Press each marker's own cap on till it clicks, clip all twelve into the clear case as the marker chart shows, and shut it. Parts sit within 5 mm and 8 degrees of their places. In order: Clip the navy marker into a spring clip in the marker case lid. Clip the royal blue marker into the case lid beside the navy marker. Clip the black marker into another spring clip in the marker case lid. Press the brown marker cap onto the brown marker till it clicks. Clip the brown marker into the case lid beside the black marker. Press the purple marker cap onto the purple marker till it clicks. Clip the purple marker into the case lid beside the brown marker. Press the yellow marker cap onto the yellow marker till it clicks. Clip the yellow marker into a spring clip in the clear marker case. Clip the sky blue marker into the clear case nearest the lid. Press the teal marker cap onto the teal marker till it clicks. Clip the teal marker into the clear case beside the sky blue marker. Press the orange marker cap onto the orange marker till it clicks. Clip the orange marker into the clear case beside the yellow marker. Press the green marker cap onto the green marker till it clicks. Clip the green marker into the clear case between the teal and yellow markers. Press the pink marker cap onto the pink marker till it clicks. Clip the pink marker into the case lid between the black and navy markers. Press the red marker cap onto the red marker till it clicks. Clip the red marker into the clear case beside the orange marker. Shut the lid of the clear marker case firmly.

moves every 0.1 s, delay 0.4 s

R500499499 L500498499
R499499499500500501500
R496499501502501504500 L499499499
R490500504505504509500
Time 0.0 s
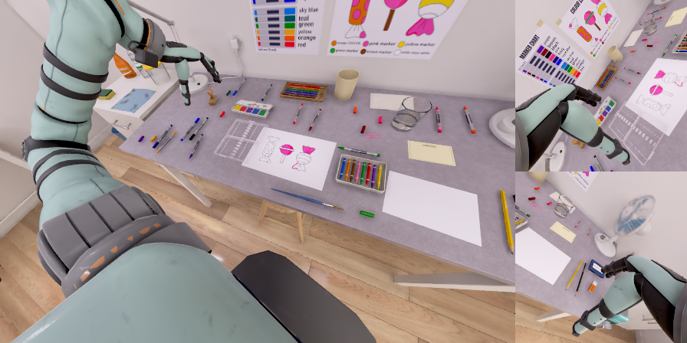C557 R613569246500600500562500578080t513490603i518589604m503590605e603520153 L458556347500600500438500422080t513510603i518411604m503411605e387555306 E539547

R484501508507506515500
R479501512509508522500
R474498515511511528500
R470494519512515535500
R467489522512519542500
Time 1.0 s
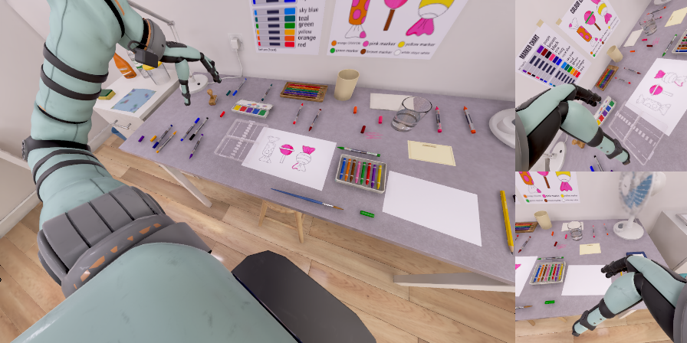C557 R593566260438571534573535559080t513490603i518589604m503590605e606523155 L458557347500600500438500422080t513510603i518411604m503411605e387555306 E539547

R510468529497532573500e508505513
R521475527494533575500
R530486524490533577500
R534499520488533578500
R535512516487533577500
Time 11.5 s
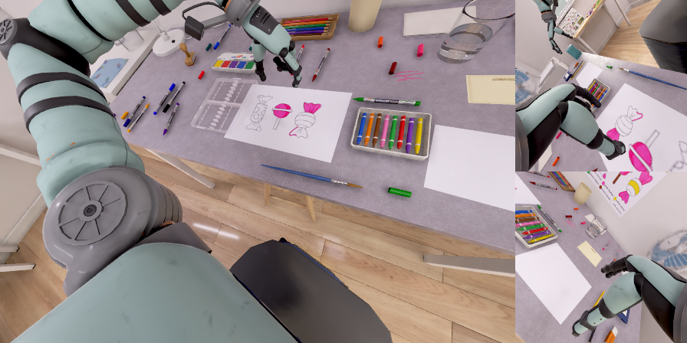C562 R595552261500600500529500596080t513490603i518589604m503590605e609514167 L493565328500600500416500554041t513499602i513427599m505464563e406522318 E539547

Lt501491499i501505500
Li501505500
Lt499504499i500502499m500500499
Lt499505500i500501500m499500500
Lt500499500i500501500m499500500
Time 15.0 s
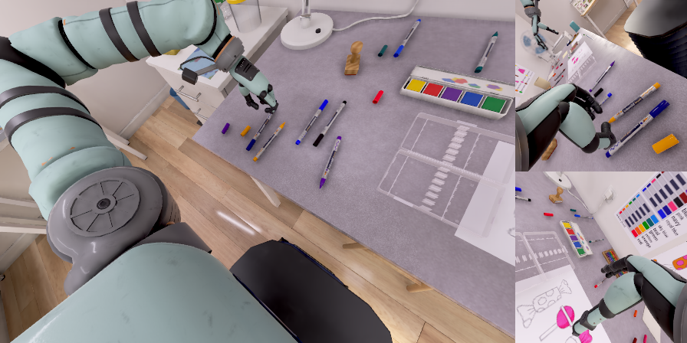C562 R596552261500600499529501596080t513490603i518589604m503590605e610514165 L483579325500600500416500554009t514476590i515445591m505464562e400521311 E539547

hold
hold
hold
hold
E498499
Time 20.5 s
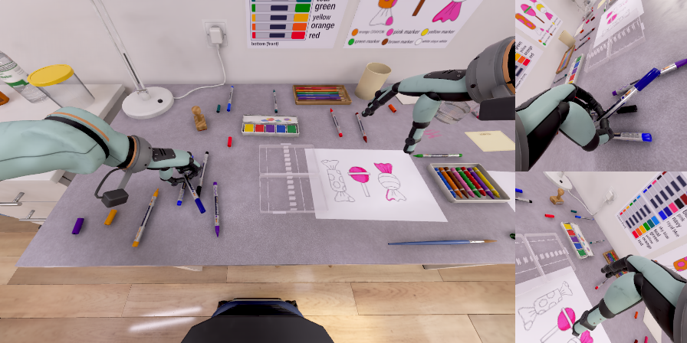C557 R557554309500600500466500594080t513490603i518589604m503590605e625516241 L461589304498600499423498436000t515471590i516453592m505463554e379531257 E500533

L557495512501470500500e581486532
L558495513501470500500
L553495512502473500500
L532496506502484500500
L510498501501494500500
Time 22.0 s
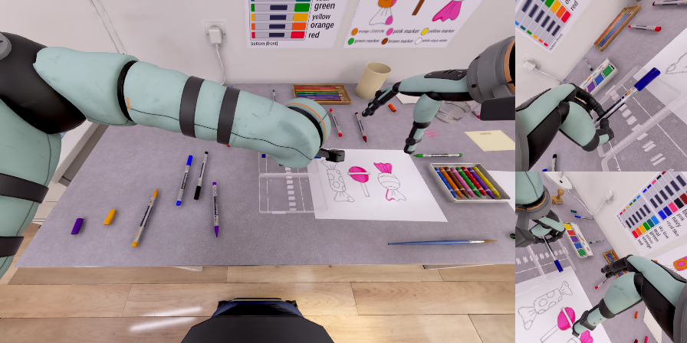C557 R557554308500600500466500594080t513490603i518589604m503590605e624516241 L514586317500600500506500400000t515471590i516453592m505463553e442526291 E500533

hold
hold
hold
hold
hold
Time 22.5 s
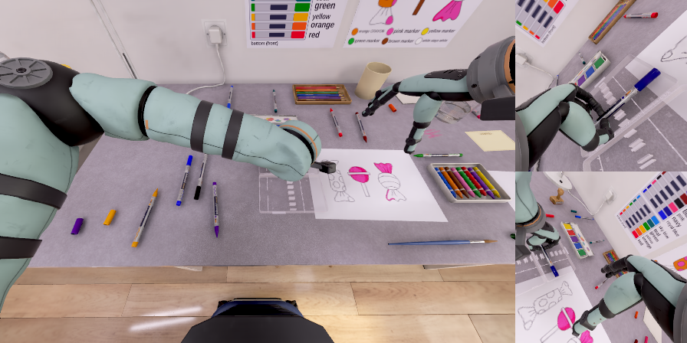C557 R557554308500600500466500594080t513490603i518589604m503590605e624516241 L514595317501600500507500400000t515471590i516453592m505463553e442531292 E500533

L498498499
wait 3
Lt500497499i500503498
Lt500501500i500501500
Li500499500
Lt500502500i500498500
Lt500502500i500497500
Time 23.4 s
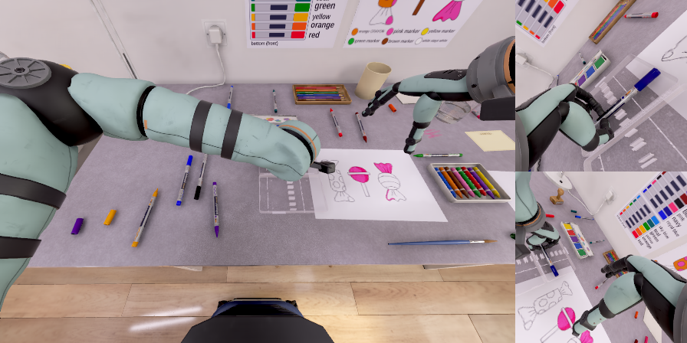C557 R557554308500600500466500594080t513490603i518589604m503590605e624516241 L514595317501600500507500400000t515471590i516453592m505463553e442531292 E500533

Lt500503500i500497500
Li500497500
Lt500501500i499497500m500501504
Lm500500505
Lm500500506
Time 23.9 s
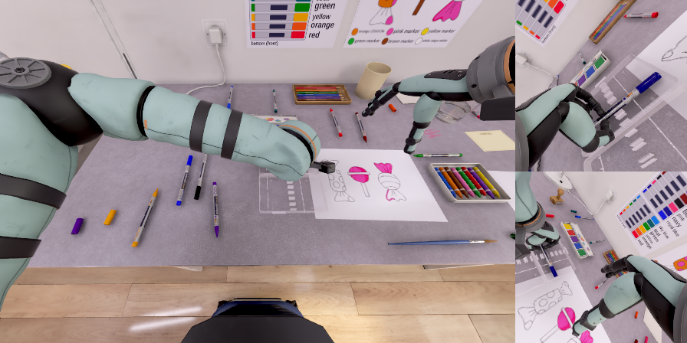C557 R557554308500600500466500594080t513490603i518589604m503590605e624516241 L514595317501600500507500400003t515473590i516451592m505463553e442531292 E500533

L499497499m500500505
L499493499m500500504
L502491501
L507494503
L511497505m500500501
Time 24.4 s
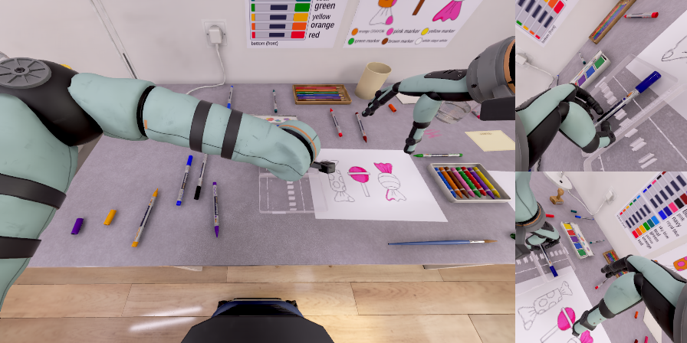C557 R557554308500600500466500594080t513490603i518589604m503590605e624516241 L514595317501600500507500400007t515475590i515447592m505463558e442531292 E500533

L513498506
L510499505
L504501502
L500503499
L499504498
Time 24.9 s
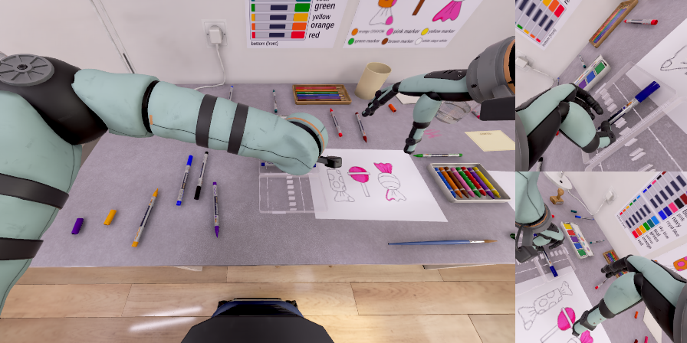C557 R557554308500600500466500594080t513490603i518589604m503590605e624516241 L516593318501600500507500400007t515475590i515447592m505463562e445530292 E500533

L499504499
hold
L499500499
hold
hold
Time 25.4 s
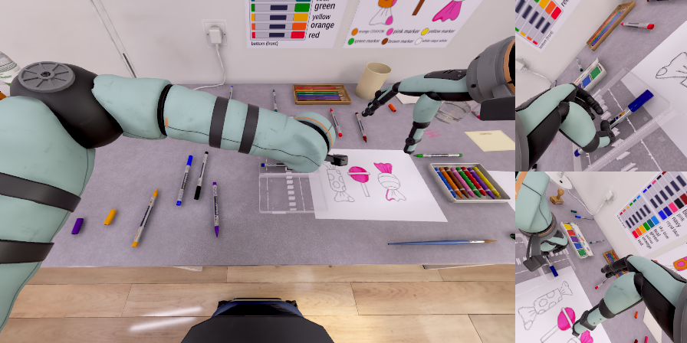C557 R557554308500600500466500594080t513490603i518589604m503590605e624516241 L520594320501600500507500400006t515474590i515447592m505463562e448532292 E500533

Rm500499500
Ri498500500m500487500
Ri497500500m500460488 Li499499501
Ri496500500m501453471
Ri497500500m502463460 Li499498501
Ri498500500m502483468
hold
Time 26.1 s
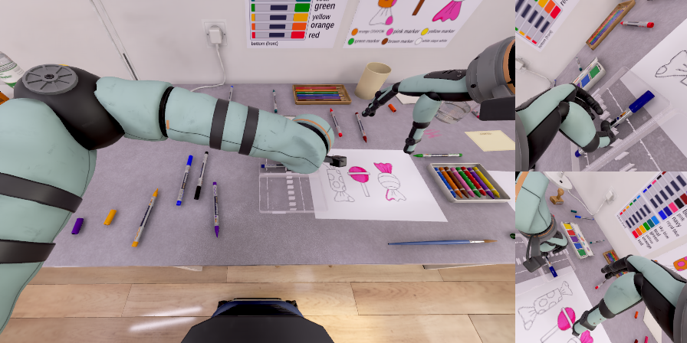C557 R557554309500600500466500594080t513490603i517589604m503587605e624516241 L520595320502600500507500400006t515474590i515448591m505463562e448533292 E500533

hold
Rm500500498
Rt500505501i500495501 L499496499
Rt500511501i500489501 L499489499i499498502
Rt500512501i500489501 L499483499i500500501
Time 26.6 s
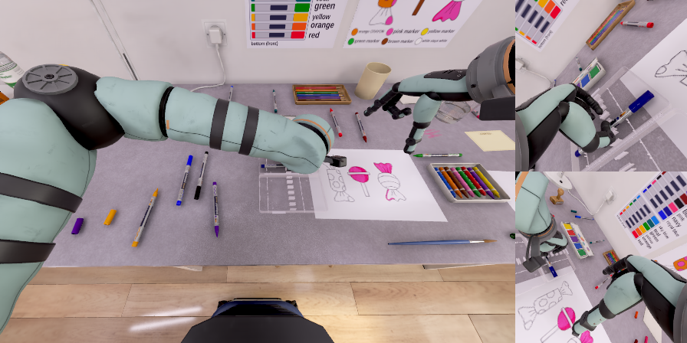C557 R557554309500600500466500594061t513489603i513589604m505537564e624516241 L520595320502600500507500400007t515475590i515447591m505463562e448533292 E500533

Rt500513500i500488500 L499481498i500501499
R485502498500495500500t500512500i500487500 L489478497
R461508498500487500500t500512500i500487500 L472473495
R444512499500482500500t500513500i500488500 L460469494
R440514498500481500500t500511500i500488500 L456469493
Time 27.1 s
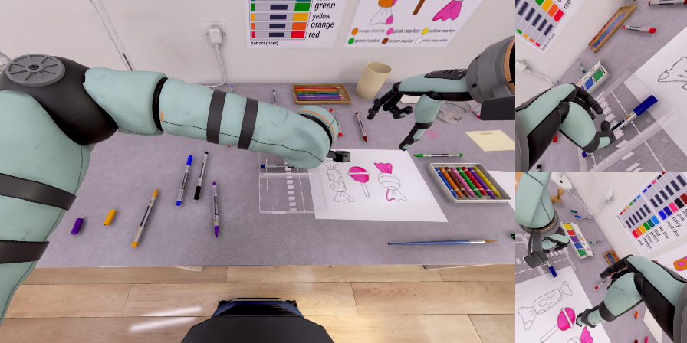C557 R557554308500600500466500594044t513500605i513578605m505537562e624516241 L520590320501600500507500400007t515475590i514446593m505463562e447530291 E500533

R440514498501480500500t500508500i500493500 L456468492
R441514497501480501500t500507500i500495500e467502542 L457468492
R440514497500480501500t500503500i500497500 L457468492
R440515498500479500500t500504500 L456468492
R440515498501479501500t500503499i500496499 L456469492
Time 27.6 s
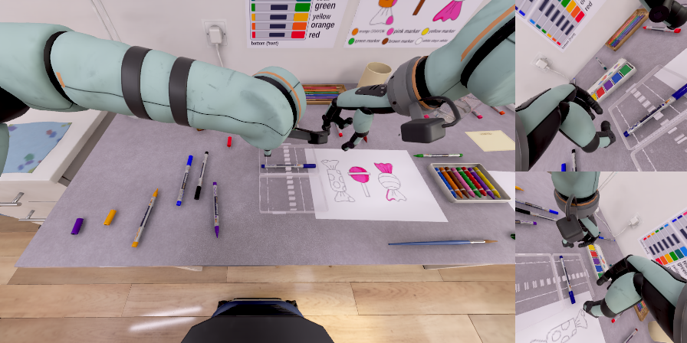C557 R534561308501600499441501581018t513518605i513559605m505537562e617515256 L503576318502600500506500400007t515475590i515447591m505463562e432520289 E500533

R440514497501480501500t500502500i500499500 L457469492499500502500
R441514498500480501500i499500500 L457468492
R441514498500480501500 L457468492
R441515498501480501500 L457468492
R441514498501480501500 L458468492
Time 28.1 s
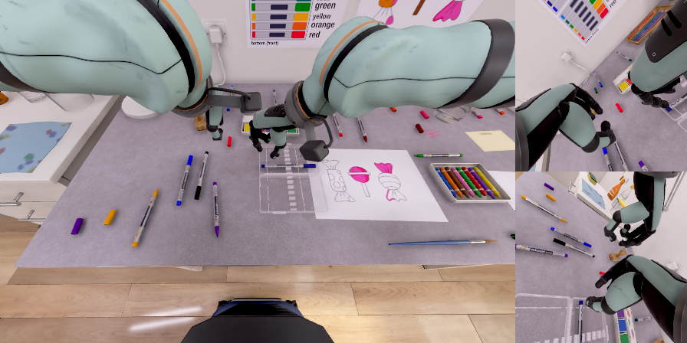C557 R501569307501600500415501553009t513524604i513554605m505537562e595518278 L479559314502600500506500400007t515475590i515447591m505463562e408511277 E500533

R441514498500480501500 L458469493
R441514498501480501500 L458469493
R456511497501485501500e452520499 L468475494
R480504498 L487487496
L500496498
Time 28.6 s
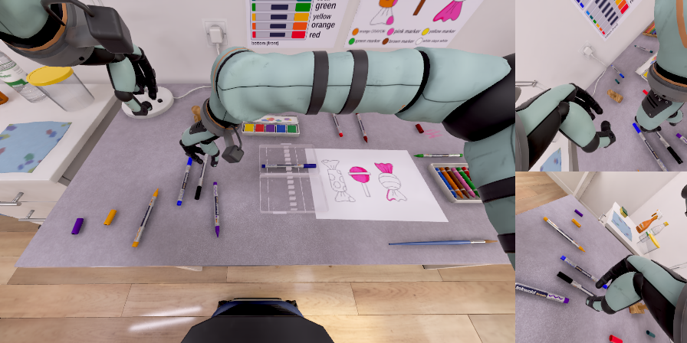C557 R472577307501600500402501521009t513524605i513555605m505537562e567529291 L458544310501600500506500400007t515475590i515447591m505463562e389509260 E500533

hold
R502499499500499501500
R500499499
hold
hold
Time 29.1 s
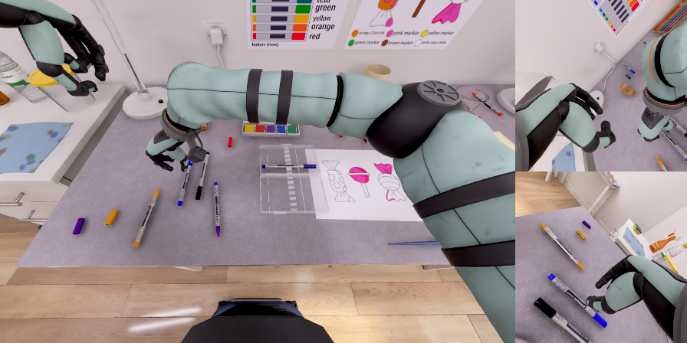C557 R453582307501600500400501500009t513524605i513555605m505537562e548537292 L445535309501600500506500400007t515475590i515447591m505463562e382510250 E500533

hold
L502498499
R502498499 L503498499
L503498499
hold
R501498499
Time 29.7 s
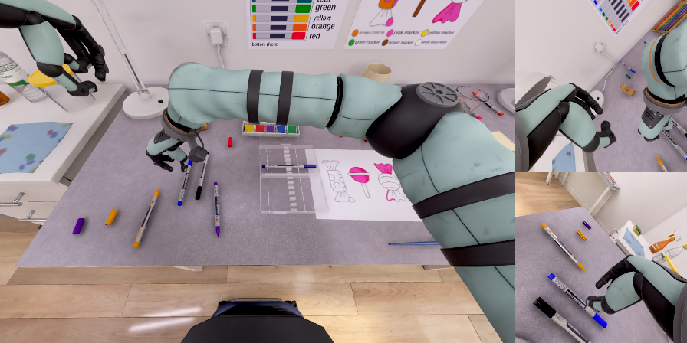C557 R453582307500600500400500499009t513524605i513555605m505537562e548537292 L445535309500600500506499400007t515475590i515447591m505463562e382510250 E500533

hold
R501499499
R501510499501501500500
R502524499
R502525499
R501519499
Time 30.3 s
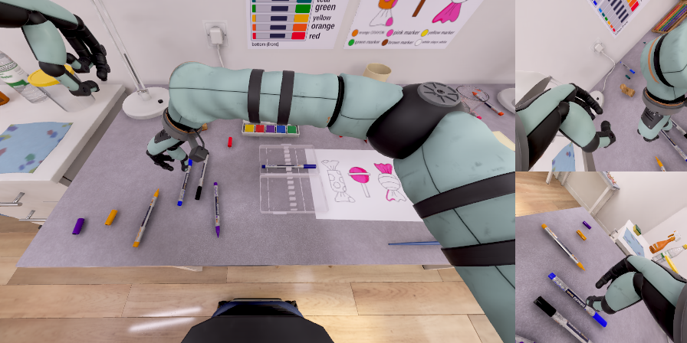C557 R454582307500600500400500499009t513524605i513555605m505537562e548537292 L445535309500600500506499400007t515475590i515447591m505463562e383509251 E500533

R501513499
R501507498
R501502498
R501500499
hold
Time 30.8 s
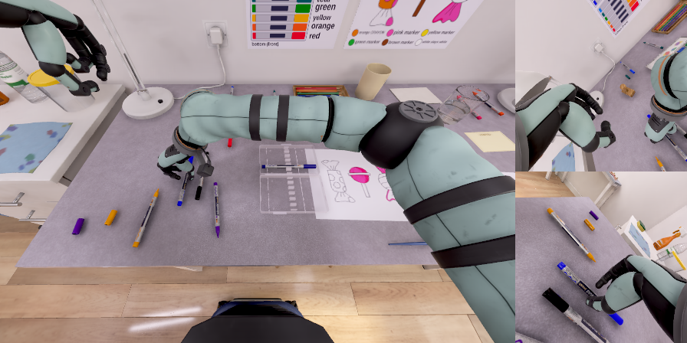C557 R454593307500600500400500500009t513524605i513555605m505537562e548543292 L445535309500600499506499400007t515475590i515447591m505463562e383509250 E500533

hold
Rt500505500i501496500
Ri501495500
Rt500506500
Rt499506500i500495500 L501498499
Rt499507499i500495500
Rt499507499i500495500 L501498499
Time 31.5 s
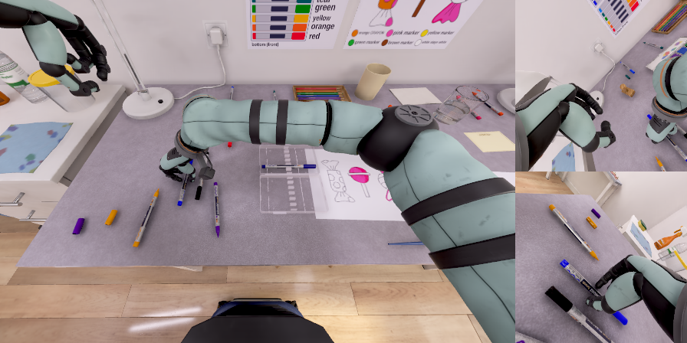C557 R454595307500600501400500500008t513525605i513554605m505537562e548545292 L445535309500600500506500400007t515475590i515447591m505463562e383510251 E500533

Rt500504499i500498499
Rt501506498i501495498m500500499
R501498499i501496498m500500497
R500495499
R500489499m500500497
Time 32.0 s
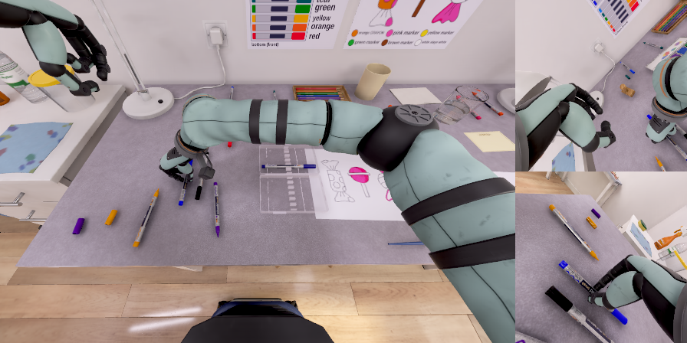C557 R454595307500600501400500500001t513529605i513548606m505537562e548545292 L445535309500600500506500400007t515475590i515447591m505463562e382510251 E500533

R501480498500500500500
R508477499500505500500
R525485501500516500500e525477502
R539492503500525500500e538472500
R544495504500529500500e538475497
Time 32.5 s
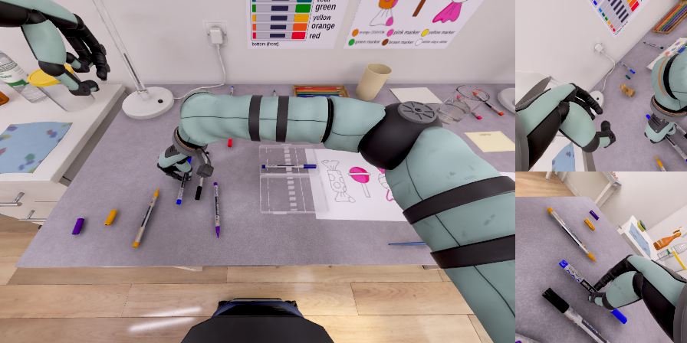C557 R454593307500600500400500500000t513530605i514549605m505537559e548544292 L445535309500600499506499400007t515475590i515447591m505463562e383509250 E500533

R543495503500529500500
R543495502499529500500
R543495503499529500500
R543495504500530499500
R543496503500530499500
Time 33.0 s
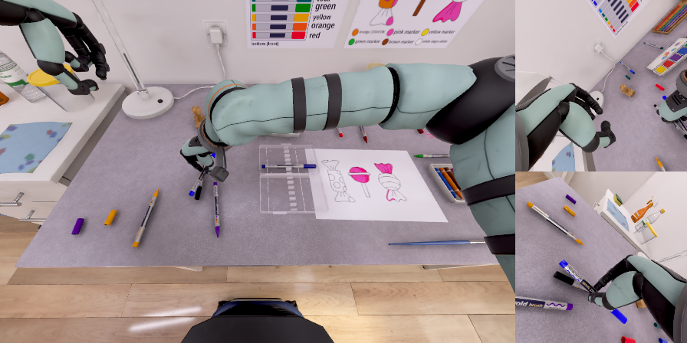C557 R470586308500600501407500538000t513530605i514549605m505537558e562530292 L445535308500600500506500400007t515475590i515447591m505463562e382509250 E500533

R543495503500529499500
R543495504499529499500
R543495504499530499500
R543496503500530499500
R543496503500529499500
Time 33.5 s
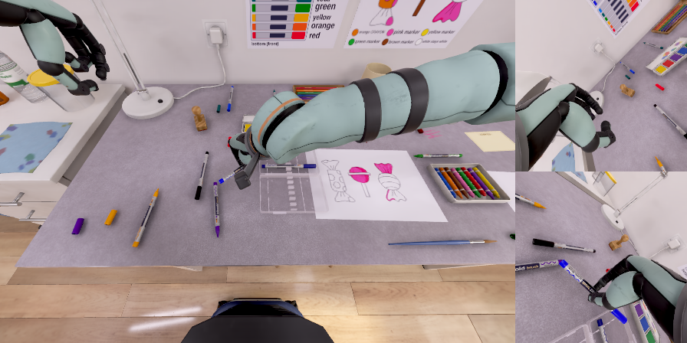C557 R491584310500600500437499578000t513530605i514549605m505537558e579521287 L445535309501600499506499400007t515475590i515447591m505463562e382509250 E500533

R536496503500525499500
R519497501500514499500
R505498500
hold
hold
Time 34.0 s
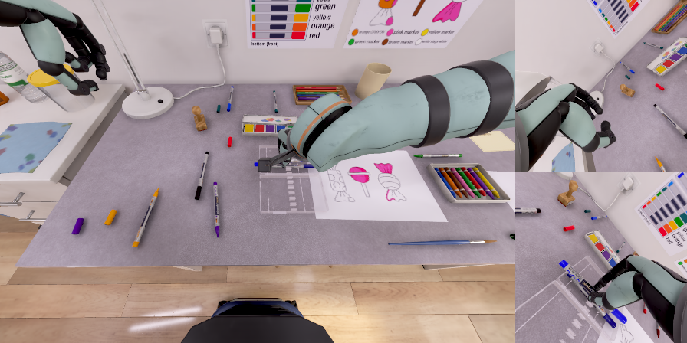C557 R517582313499600500493500600000t513530605i514549605m505537558e589514280 L445535309500600500506499400007t515475590i515447591m505463562e382509251 E500533

hold
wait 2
R500499499
hold
hold
R500512499500501498500
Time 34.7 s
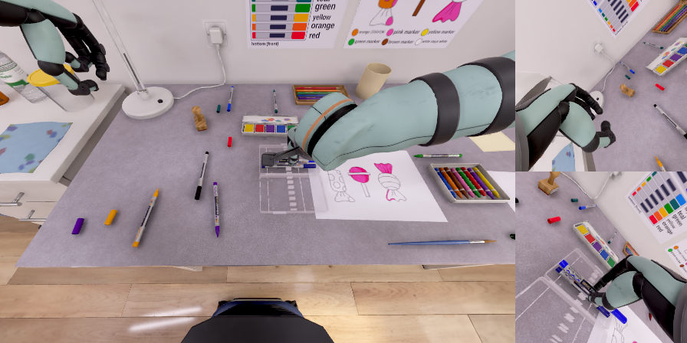C557 R520582313500600500500500600000t513530605i514549605m505537558e590513279 L445535309500600500506499400007t515475590i515447591m505463562e382509251 E500533

R501524499500503497500e488509510
R501520499
R500511499
R500504499500500500500
hold
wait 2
